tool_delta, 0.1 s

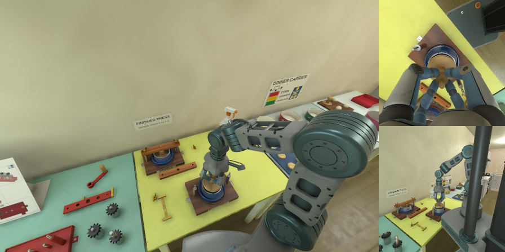R 109 643 360, 0 100 0, -93 0 -36, 22, tips 0 -21 156, 21 0 156, 0 20 157, -20 0 157. Base. Camera 1520, 0 68 74, 100 0 0

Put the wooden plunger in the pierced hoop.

R500500504500500500485t500508496i485499492m500484492r516499492 B500500500
